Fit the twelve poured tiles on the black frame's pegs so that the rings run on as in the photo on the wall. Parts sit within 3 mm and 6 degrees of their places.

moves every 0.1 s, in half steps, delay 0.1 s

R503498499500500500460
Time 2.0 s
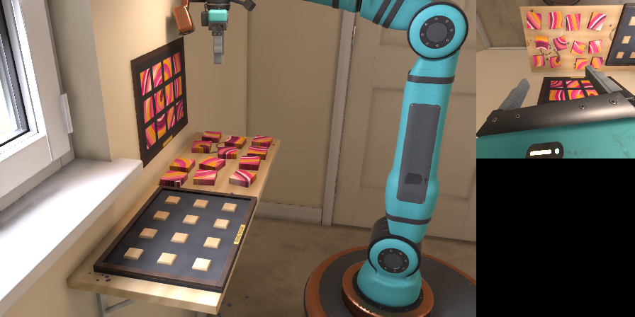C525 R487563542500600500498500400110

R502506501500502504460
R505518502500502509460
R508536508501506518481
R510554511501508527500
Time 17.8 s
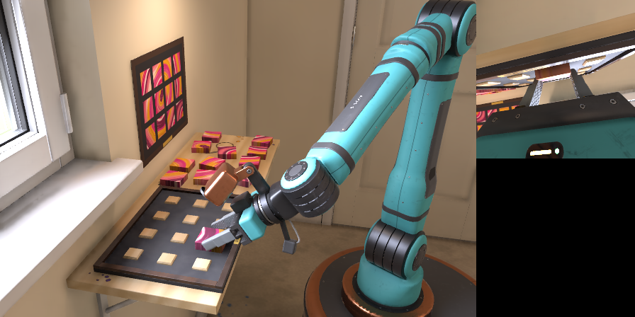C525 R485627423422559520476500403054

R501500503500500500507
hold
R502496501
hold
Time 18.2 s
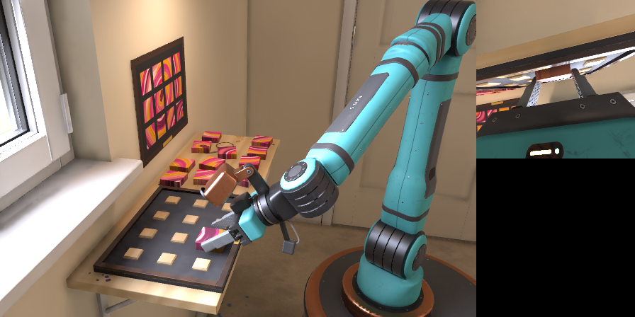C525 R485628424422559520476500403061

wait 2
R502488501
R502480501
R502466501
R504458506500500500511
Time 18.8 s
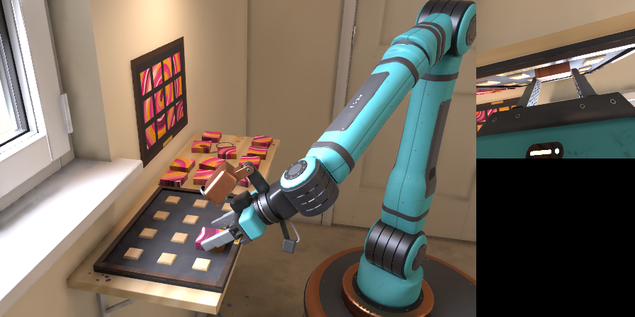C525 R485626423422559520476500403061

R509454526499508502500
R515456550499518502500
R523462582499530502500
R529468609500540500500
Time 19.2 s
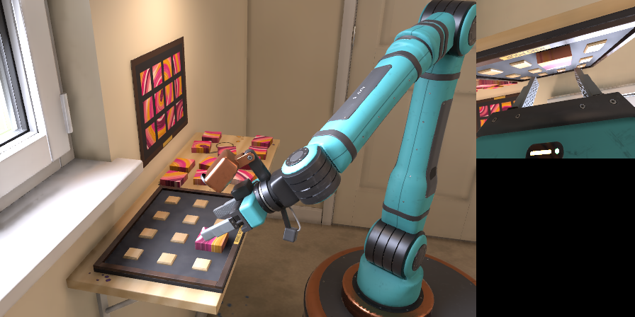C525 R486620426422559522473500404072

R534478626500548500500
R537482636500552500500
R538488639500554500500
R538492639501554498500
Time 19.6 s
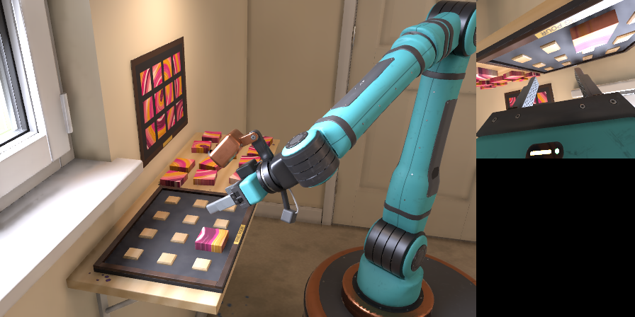C525 R490616444429559538452499412072

R540494639503554499500
R540496639501554498500
R540498639501554498500
R540498639500554500500
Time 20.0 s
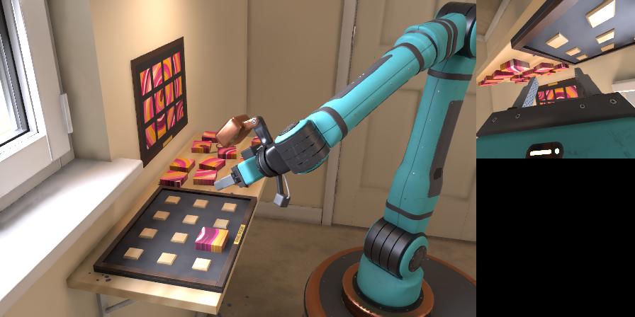C525 R495616465443559557430499429072

R540500638501554498500
R540502638501554498500
R540504638501554498500
R540506638500554500500
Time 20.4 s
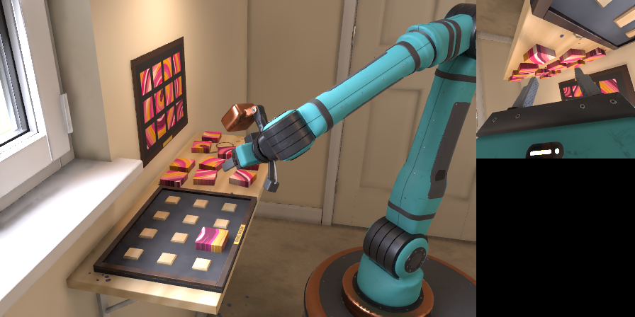C525 R501616486461560570413500451072

R540508638498552499500
R540510638498554499500
R539512635498552499500
R539516635498554499500
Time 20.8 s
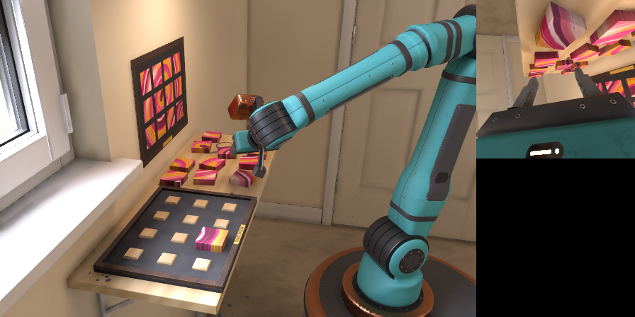C525 R507617508482561577403499477072

R537520630498550499500
R537524621498548499500
R529528598498538499500
R523528573500528500500
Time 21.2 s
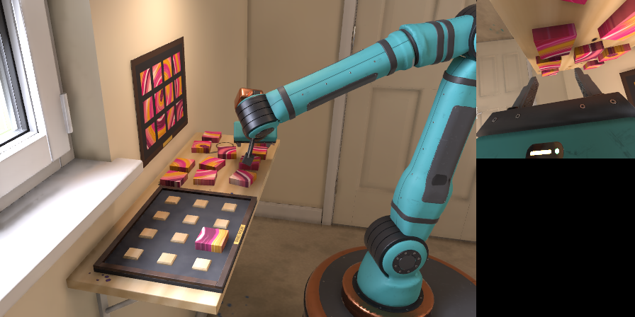C525 R512620528503563578400500504072

R514522543500518500500
hold
R505504509
hold
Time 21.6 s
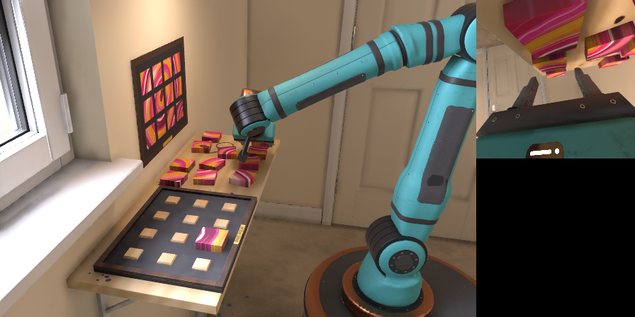C525 R515624537513563576401500517072

hold
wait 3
R501500498
hold
hold
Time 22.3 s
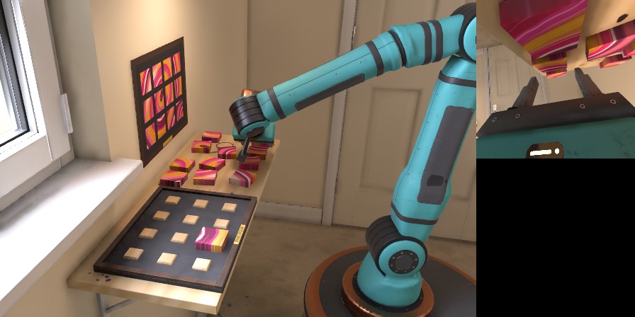C525 R515624537514563576402500518072

hold
R503506497
R504514495
R504522495
R503526497
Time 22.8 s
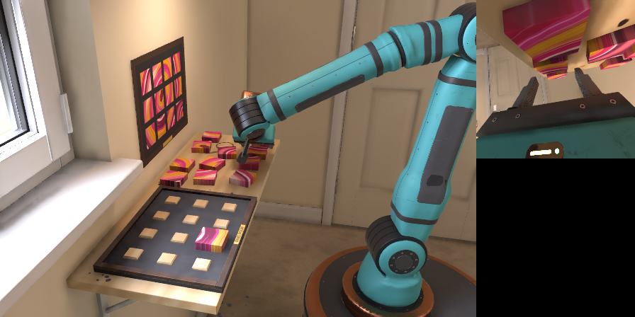C525 R515626537514563576402500518072

R503522499
R502516501
hold
hold
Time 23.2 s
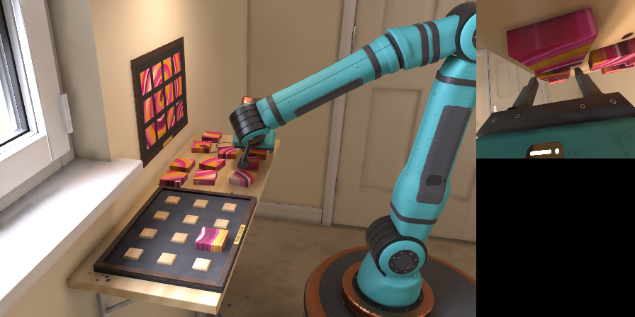C525 R515629537514563576402500518072

hold
R503498499500500500460
R503498499500500500460
R503498499500500500460
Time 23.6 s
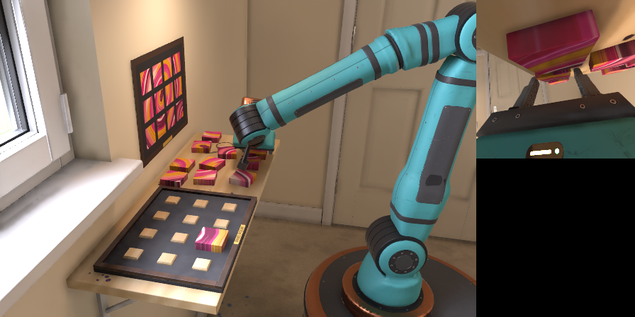C525 R515630537514563576402500518058

R500498500500500500490
R500498500500500500490
R500498500500500500490
hold
hold
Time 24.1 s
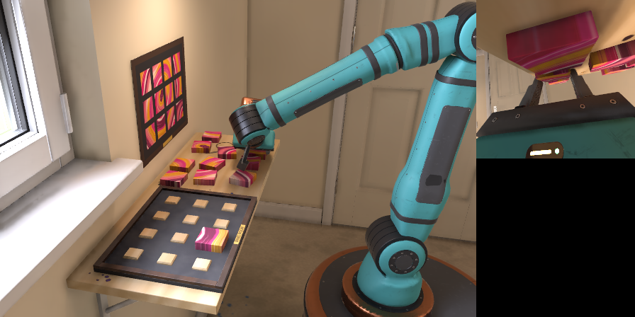C525 R515630537514563576402500518054

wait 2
R503490499
R503480499
R502466501
R503456499500498500500
R497456492502490501500
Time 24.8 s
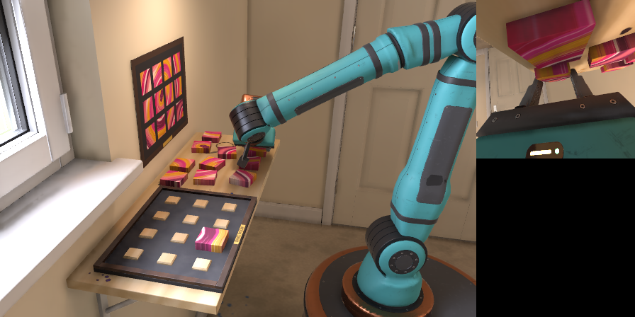C525 R515627537514563576402500518054

R492460483502482501500
R485468474502468501500
R482472466502458501500
R480478461502452501500
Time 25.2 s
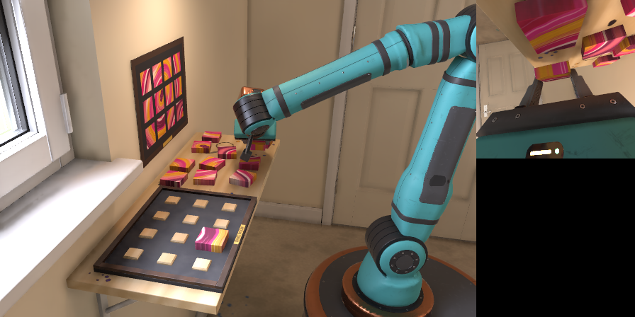C525 R513621534505563578400500507054

R477482457502448501500
R476486455500448500500
R476488455500448500500
R478488455500446500500
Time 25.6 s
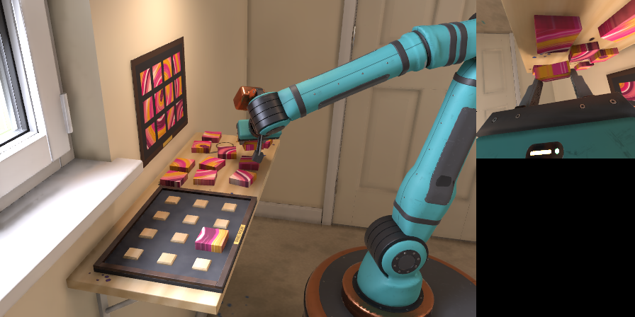C525 R510618528485562577402500480054

R478490455499446502500
R478490455499446502500
R476492455499446502500
R477492453499446502500
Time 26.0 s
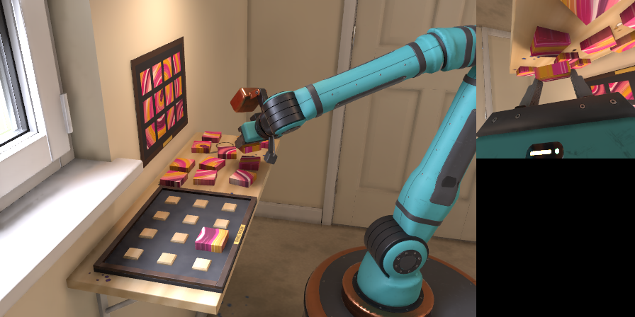C525 R506617521464562570411501454054

R477492453501446503500
R477492453499446502500
R479494454499448502500
R479494454499448502500
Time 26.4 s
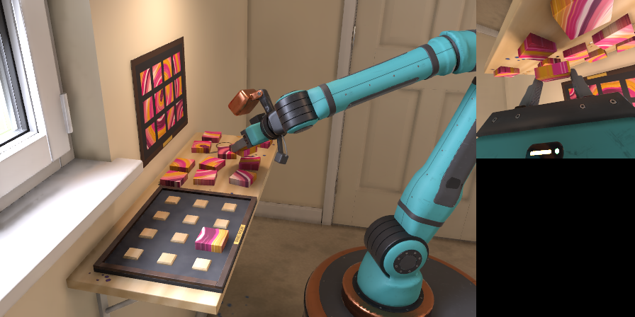C525 R502616514446562557428501431054

R477494453499446502500
R477494453499446502500
R479494454499446502500
R479496454499446502500
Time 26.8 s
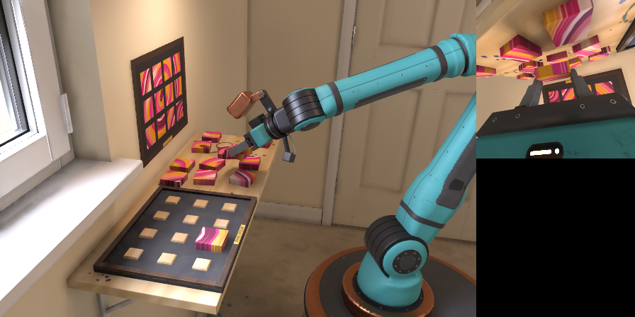C525 R499616506432562540450500413054

R479496454499448502500
R478496455499448502500
R478496455500450500500
R481496459500452500500
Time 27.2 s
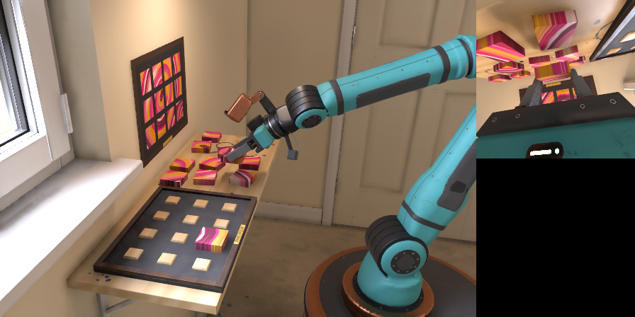C525 R495616499424562519476500403054

R480496461499454502500
R481494463499456502500
R481494463499458502500
R482494462499456502500
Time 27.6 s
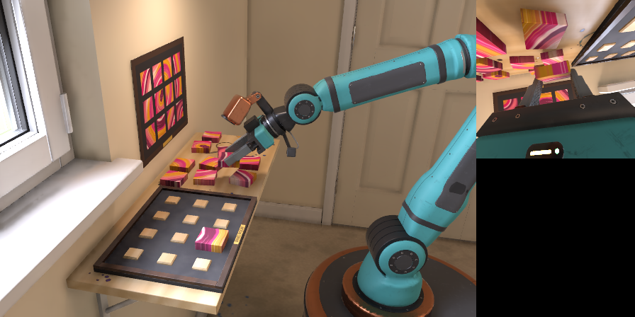C525 R492616493422562500500500400054

R481496459499454502500
R480496456499450502500
R479496454499448502500
R480496452499446502500
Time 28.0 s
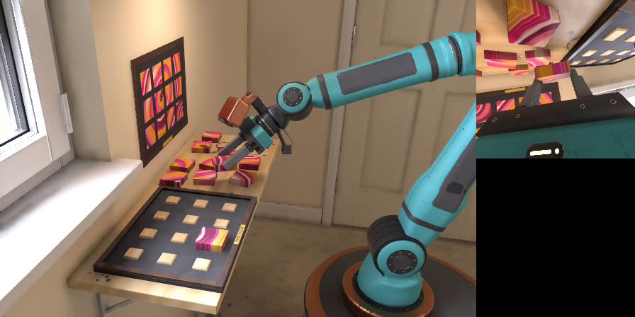C525 R489616487424562481524500403054

R480498452499446502500
R480498452500446500500
R479500454498446499500
R481500454498446499500
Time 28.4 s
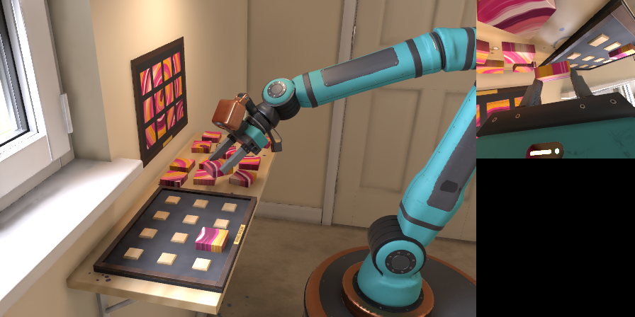C525 R486616480432562461550501414054

R481502454498446499500
R481502453500446500500
R483504453500446500500
R482504455501446498500
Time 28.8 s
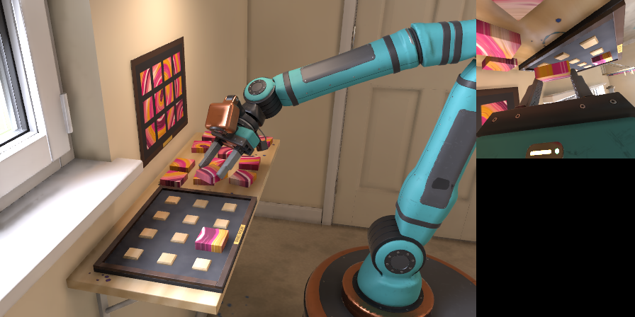C525 R482616472446562443573501431054

R482506455501446498500
R482508455501448498500
R484510456501450498500
R485514459501452498500
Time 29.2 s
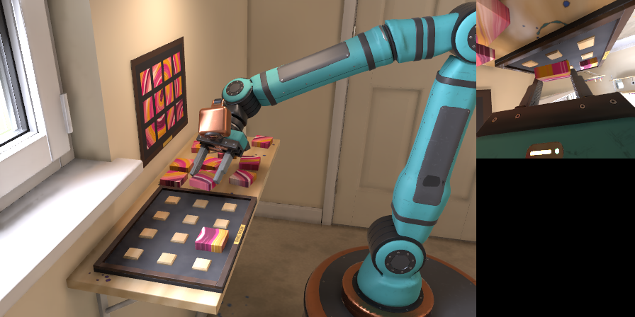C525 R479617465464563431589501454054

R488516467501460498500
R491518474500470500500
R496514485500482500500
hold
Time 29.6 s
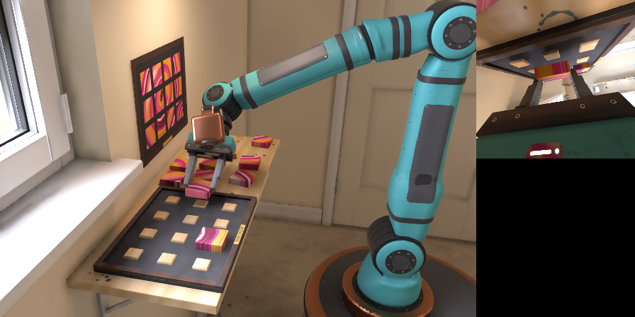C525 R477620460479563425596500473054

hold
hold
hold
R503510499
R503520499
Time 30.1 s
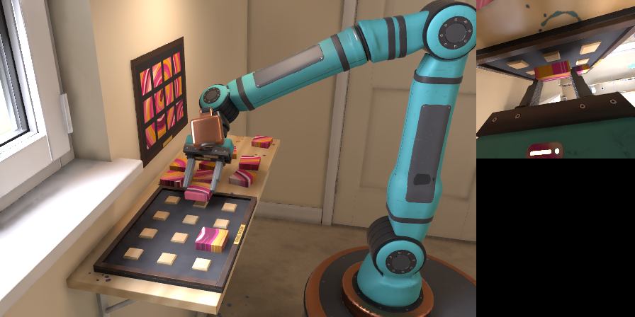C525 R477621460481563425597500476054

R503526499
R503526499
R503522499
R503516499
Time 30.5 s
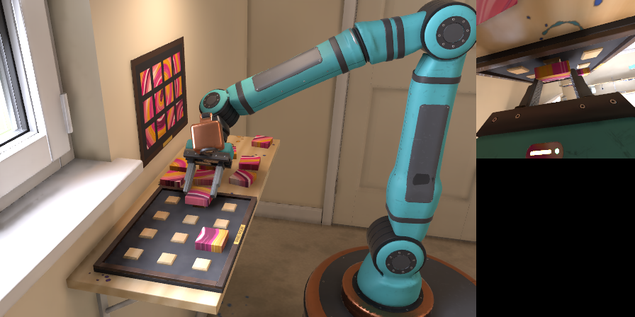C525 R477624460481563425597500476054

R502512501
R502508501
hold
hold
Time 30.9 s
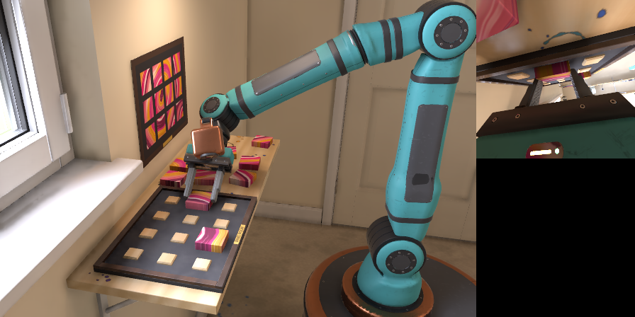C525 R477627460481563425597500476054

hold
R503500499500498500510
R503500499500498500507
hold
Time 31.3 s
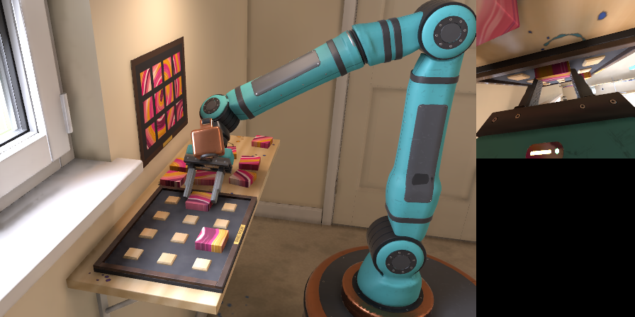C525 R477627460481563425597500476064

R502498501500500500500
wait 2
R500488500
R501480498
R503466499
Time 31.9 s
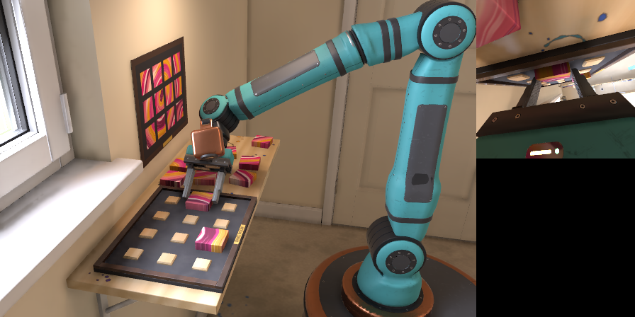C525 R477627460482563425597500476061

R503458503500500500511
R512452523
R521454546497502501500
R537460580497504501500
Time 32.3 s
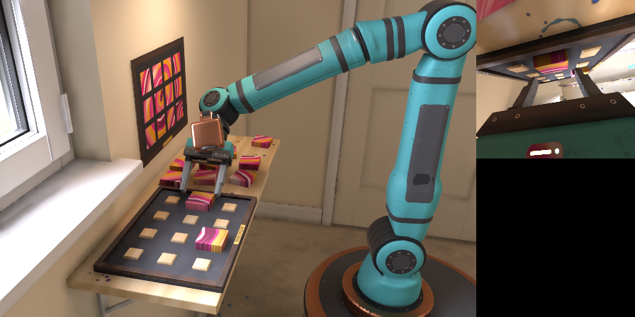C525 R477622460482563425597500476072

R551468609496504500500
R560476629497504501500
R562486638497506501500
R563490641497506501500
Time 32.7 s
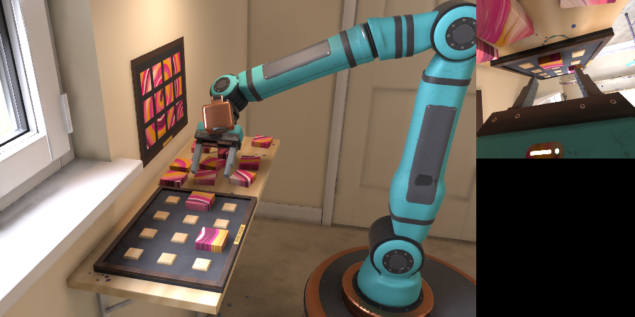C525 R484617475480561424597500474072

R565494642497506501500
R565496642
R567500643498504499500
R567502643500504500500
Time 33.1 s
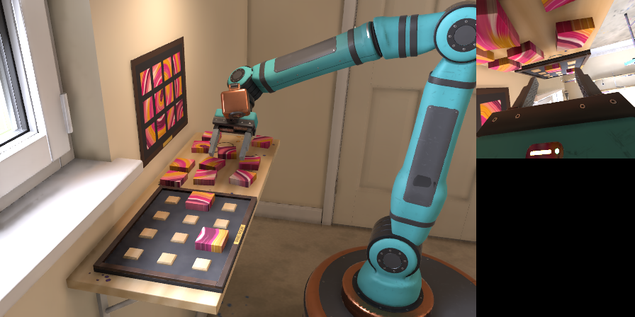C525 R493615497477560423596500471072

R567504643501506498500
R567508643501506498500
R565510642501506498500
R565514642
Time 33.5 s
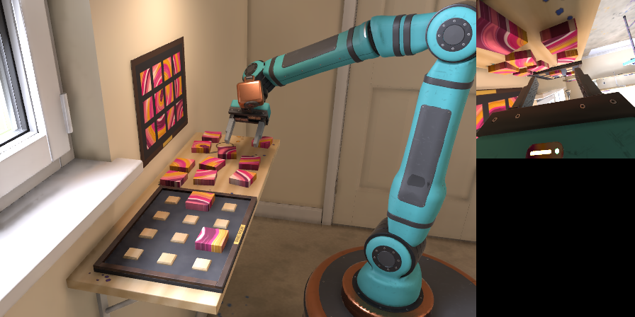C525 R503616519474559424595500468072

R565518642501504498500
R563522636503504499500
R557526625503504499500
R546532599
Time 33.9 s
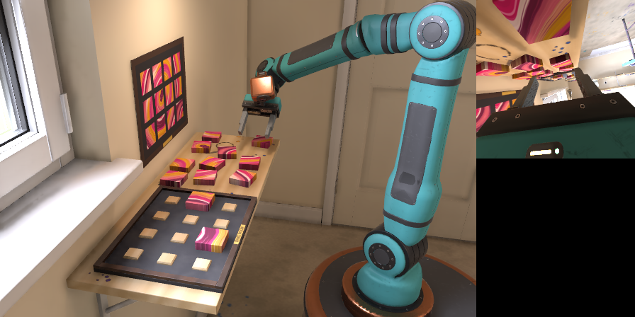C525 R513618541472559424594500466072

R534534572503502499500
R521526542
hold
hold
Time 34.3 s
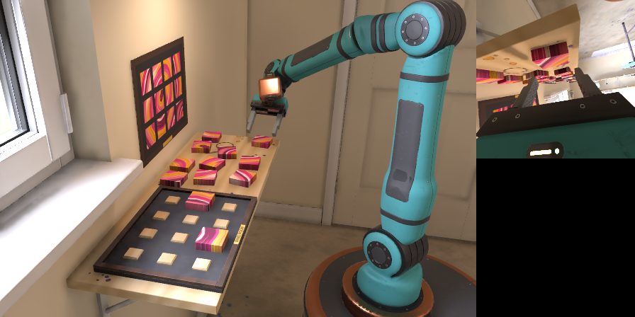C525 R518623554471560425593500464072

R504500502
hold
hold
R503506497
R502514496
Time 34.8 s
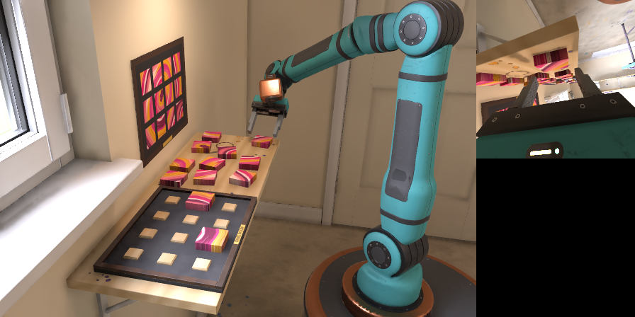C525 R519624555471560425593500464072

R502522496
R502526496
R503522499
R503516499
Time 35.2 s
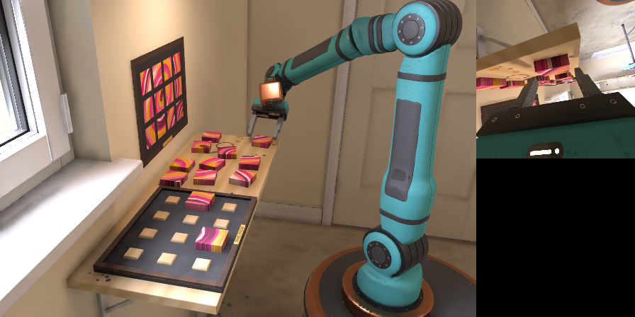C525 R519627555471560425593500464072

hold
hold
hold
R501498498500500500460
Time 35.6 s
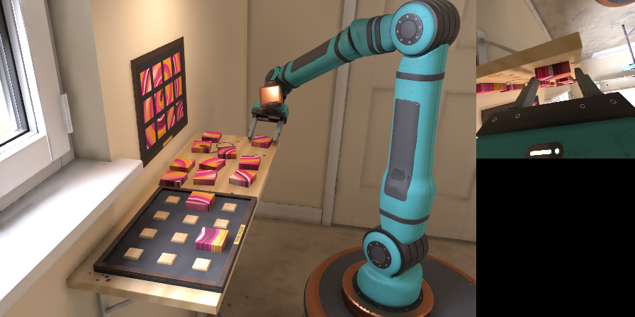C525 R519629555471560425593500464072

R501498498500500500460
R501498498500500500460
R501498498500500500460
R503498499500500500490
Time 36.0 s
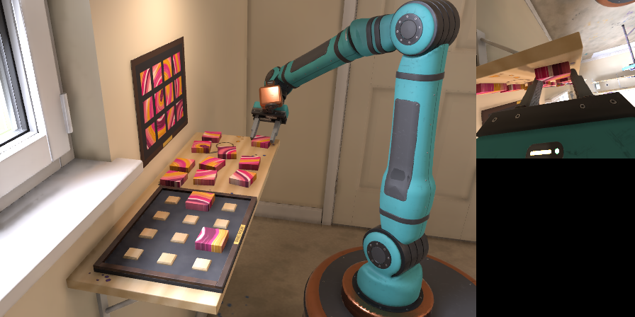C525 R519630555471560425593500464054

R503498499500500500490
R503498497500500500490
hold
hold
R501498498
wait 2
R501488498
R501478498
R501466498
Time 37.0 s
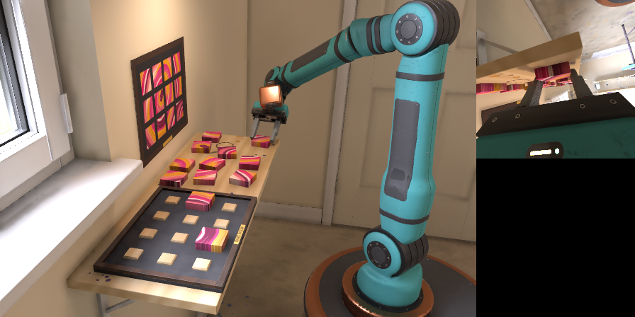C525 R519629555472560425593500464054

R501456494500502500500
R497454477500508500500
R490454452499516502500
R481458418499528502500
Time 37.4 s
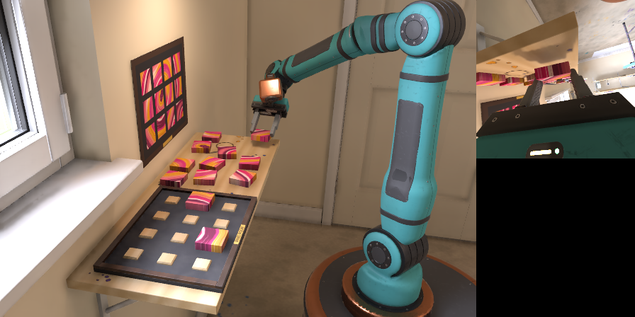C525 R519623554470560426593499462054

R472464390499540502500
R467470370499546502500
R466478363498550504500
R465482360498552504500
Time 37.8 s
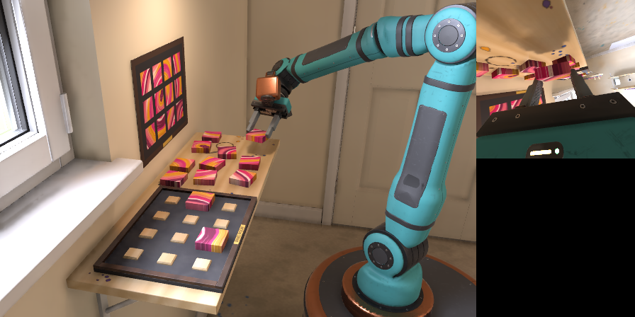C525 R514618537456560433584500445054

R467486361498552504500
R468488364498550504500
R470490369498548504500
R472492379498544504500
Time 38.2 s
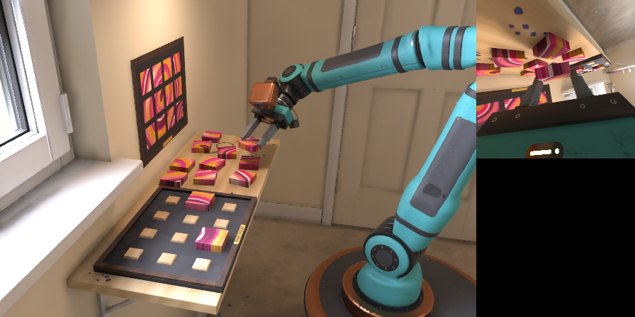C525 R508616516440559447566500425054

R475492391499542502500
R476494400499538502500
R479494408499534502500
R481496413499532502500
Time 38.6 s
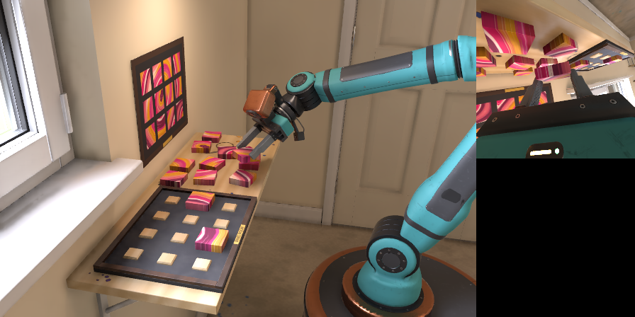C525 R504616499429559461548500412054

R481496418499530502500
R482496422499530502500
R481496424499528502500
R482496427499526502500
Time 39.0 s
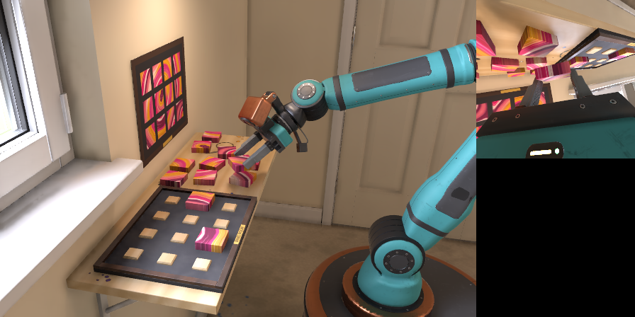C525 R501616486424560474533500405054

R484496432499522502500
R486496437499520502500
R486496442499518502500
R487498444499518502500
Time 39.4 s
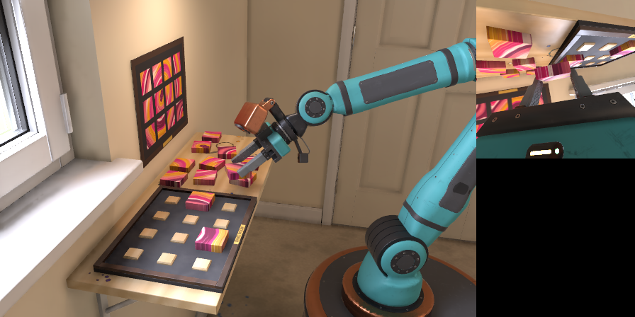C525 R498616476421560484520500402054

R486498446499518502500
R486498446499518502500
R485498443499520502500
R483498438500522500500
